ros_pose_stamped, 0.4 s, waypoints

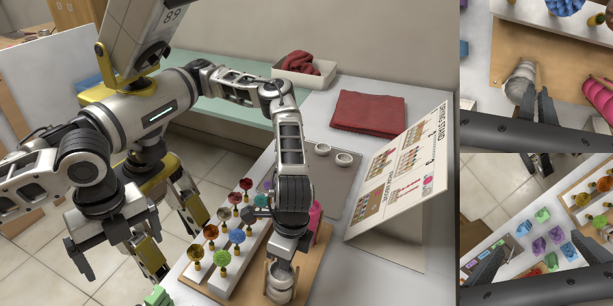R 310 -290 1047, 0 0 -100, 30 95 0, 110. L 508 -59 901, 0 0 -100, -11 99 0, 8. Base. Camera 655 -426 1489, -49 63 -60, 81 59 -4
right_pose: {position: {x: 0.3096, y: -0.2903, z: 1.0475}, orientation: {x: 0.151, y: 0.988, z: 0.001, w: 0.001}}
right_gripper: {position: 0.1100}
left_pose: {position: {x: 0.5078, y: -0.0594, z: 0.9011}, orientation: {x: -0.056, y: 0.998, z: 0.002, w: 0.000}}
left_gripper: {position: 0.0076}
base: {forward: 0.0000, left: 0.0000, turn_left: 0.000}

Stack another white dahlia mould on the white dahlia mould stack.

right_pose: {position: {x: 0.3094, y: -0.2903, z: 1.0475}, orientation: {x: 0.151, y: 0.988, z: 0.001, w: 0.001}}
left_pose: {position: {x: 0.5081, y: -0.0593, z: 0.8892}, orientation: {x: -0.056, y: 0.998, z: 0.002, w: 0.001}}
left_gripper: {position: 0.0245}
